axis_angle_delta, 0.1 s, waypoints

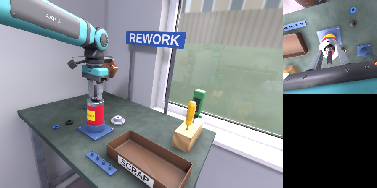R 541 405 951, 0 0 -100, -41 91 0, 44. Camera 415 -178 1168, 49 81 -32, 87 -49 9

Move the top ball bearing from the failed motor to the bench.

position: 0.0 0.0 0.1; rotation: 0.25 0.55 -0.79 0.4; gripper: 0.0
